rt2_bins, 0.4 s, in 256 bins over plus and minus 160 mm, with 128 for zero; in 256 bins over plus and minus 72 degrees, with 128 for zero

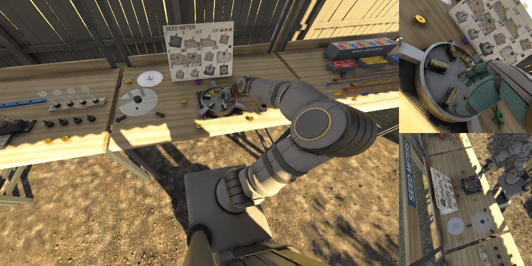R 487 -77 75, 3 0 -100, 99 15 3, 44, tips 13 11 105, 20 68 105, 5 67 106. Base. Head -10 58. Camera 7 146 586, 52 -9 -85, -17 -98 0

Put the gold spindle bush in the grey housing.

0 128 128 134 128 128 128 115 128 128 128 128 128 128 128 128 128 128 128 128 128 128
